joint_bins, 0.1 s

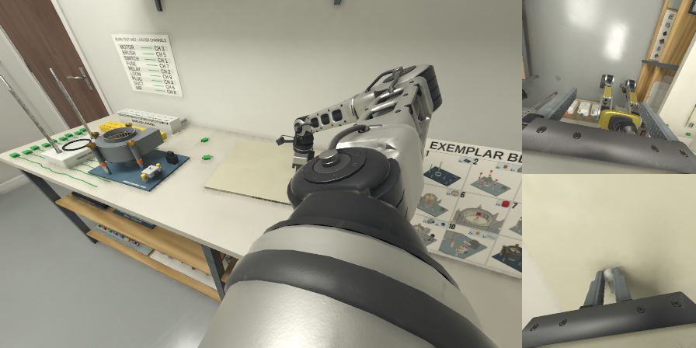R joints 62 110 -98 82 -74 57 -41, 174 -659 38, 0 0 -100, 15 -99 0, 17. L joints 155 41 -111 105 -38 102 -119, 300 164 442, 0 0 -100, 0 -100 0, 110. Torso joints 407. Base. Head -66 38. Camera 75 -79 493, 32 -72 -62, -91 -41 0

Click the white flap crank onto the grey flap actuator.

126 130 141 139 122 136 142 0 128 128 128 128 128 128 128 255 128 128 128 128 128 128
